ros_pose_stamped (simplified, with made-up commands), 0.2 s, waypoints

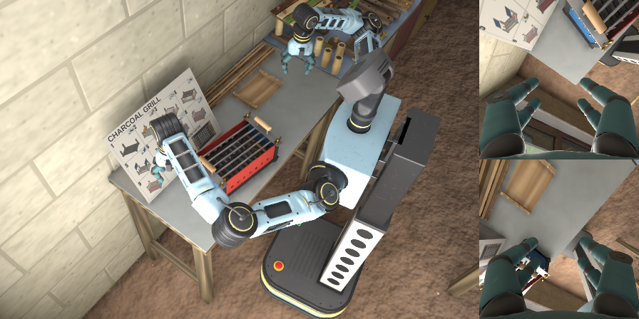R 343 -270 1082, 0 0 -100, -89 -46 0, 61, tips 18 -38 131, 19 39 131, -19 38 131, -19 -39 131. L 483 330 1082, 0 0 -100, -90 -43 0, 60, tips 19 38 131, 19 -38 131, -19 -38 131, -19 38 131. Base. Camera 27 850 2157, 24 -51 -83, -89 -46 3
right_pose: {position: {x: 0.3429, y: -0.2698, z: 1.0816}, orientation: {x: 0.853, y: -0.521, z: 0.000, w: 0.001}}
right_gripper: {position: 0.0606}
right_thumb: {thumb_x: 0.0184, thumb_y: -0.0383, thumb_z: 0.1311}
right_index: {index_x: 0.0186, index_y: 0.0385, index_z: 0.1309}
right_middle: {middle_x: -0.0186, middle_y: 0.0379, middle_z: 0.1311}
right_ring: {ring_x: -0.0186, ring_y: -0.0387, ring_z: 0.1311}
left_pose: {position: {x: 0.4829, y: 0.3295, z: 1.0821}, orientation: {x: 0.847, y: -0.532, z: -0.003, w: 0.000}}
left_gripper: {position: 0.0596}
left_thumb: {thumb_x: 0.0187, thumb_y: 0.0381, thumb_z: 0.1310}
left_index: {index_x: 0.0186, index_y: -0.0377, index_z: 0.1311}
left_middle: {middle_x: -0.0186, middle_y: -0.0381, middle_z: 0.1311}
left_ring: {ring_x: -0.0186, ring_y: 0.0379, ring_z: 0.1311}
base: {forward: 0.0000, left: 0.0000, turn_left: 0.000}

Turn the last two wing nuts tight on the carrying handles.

finished: true
